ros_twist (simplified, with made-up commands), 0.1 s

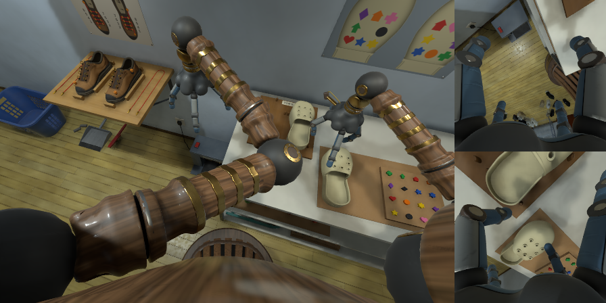R 589 -418 140, 1 0 -100, -24 -97 0, 106, tips 0 -63 179, 146 0 158, 0 63 179, -145 0 158. L 633 126 258, 0 0 -100, 0 -100 0, 195, tips 0 110 179, 110 0 179, 0 -110 179, -110 0 179. Base. Camera 102 -2 856, 48 2 -87, 4 -100 0

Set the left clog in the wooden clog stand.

right_twist: {linear: {x: -0.221, y: -0.099, z: -0.009}, angular: {x: 0.00, y: 0.00, z: 0.00}}
right_gripper: {position: 0.107}
right_thumb: {thumb_x: 0.000, thumb_y: 0.000, thumb_z: 0.000}
right_index: {index_x: 0.000, index_y: 0.000, index_z: 0.000}
right_middle: {middle_x: 0.000, middle_y: 0.000, middle_z: 0.000}
right_ring: {ring_x: 0.000, ring_y: 0.000, ring_z: 0.000}
left_twist: {linear: {x: 0.000, y: 0.000, z: 0.000}, angular: {x: 0.00, y: 0.00, z: 0.00}}
left_gripper: {position: 0.195}
left_thumb: {thumb_x: 0.000, thumb_y: 0.000, thumb_z: 0.000}
left_index: {index_x: 0.000, index_y: 0.000, index_z: 0.000}
left_middle: {middle_x: 0.000, middle_y: 0.000, middle_z: 0.000}
left_ring: {ring_x: 0.000, ring_y: 0.000, ring_z: 0.000}
cmd_vel: {linear: {x: 0.000, y: 0.000}, angular: {z: 0.00}}
